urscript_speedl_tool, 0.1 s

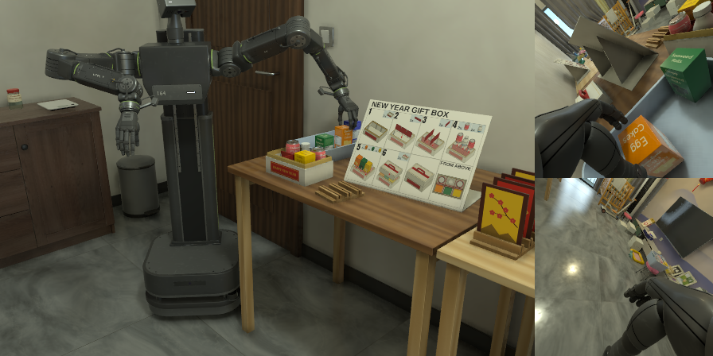R -439 461 1542, 0 100 0, 4 0 -100, 81, tips 13 -10 103, 18 89 104, 3 90 105, -11 90 102, -24 88 86. L 311 515 1991, 0 100 1, -50 -1 86, 61, tips 13 -3 105, 20 -76 105, 5 -76 105, -8 -34 55, -18 -33 50. Base. Camera 1386, -1 35 94, 100 2 0

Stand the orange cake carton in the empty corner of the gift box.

speedl(in_tool([0.000, 0.000, 0.000, 0.00, 0.00, 0.00]), a=5) # right
rq_move(0) # right
set_thumb([0.000, 0.000, 0.000]) # right
set_index([0.000, 0.000, 0.000]) # right
set_middle([0.000, 0.000, 0.000]) # right
set_ring([0.000, 0.000, 0.000]) # right
set_little([0.000, 0.000, 0.000]) # right
speedl(in_tool([-0.003, 0.003, 0.002, 0.00, 0.00, 0.00]), a=5) # left
rq_move(92) # left
set_thumb([0.000, 0.000, 0.000]) # left
set_index([0.000, 0.000, 0.000]) # left
set_middle([0.000, 0.000, 0.000]) # left
set_ring([0.000, 0.000, 0.000]) # left
set_little([0.000, 0.000, 0.000]) # left
set_base([0.000, 0.000, 0.00])
